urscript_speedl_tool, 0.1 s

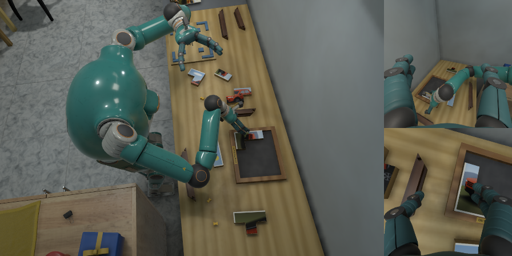R 148 1154 655, 55 83 8, 33 -13 -94, 94, tips 0 -56 146, 12 55 147, -12 55 148. L -21 756 696, 44 15 -89, -90 6 -44, 126, tips 0 75 145, 12 -74 147, -12 -74 147. Base. Camera 1228, -6 87 48, 100 7 0

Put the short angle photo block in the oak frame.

speedl(in_tool([-0.019, -0.226, -0.050, 0.27, 0.18, -0.39]), a=5) # right
rq_move(48) # right
set_thumb([0.000, 0.000, 0.000]) # right
set_index([0.000, 0.000, 0.000]) # right
set_middle([0.000, 0.000, 0.000]) # right
speedl(in_tool([0.000, 0.000, 0.000, 0.00, 0.00, 0.00]), a=5) # left
rq_move(0) # left
set_thumb([0.000, 0.000, 0.000]) # left
set_index([0.000, 0.000, 0.000]) # left
set_middle([0.000, 0.000, 0.000]) # left
set_base([0.000, 0.000, 0.00])
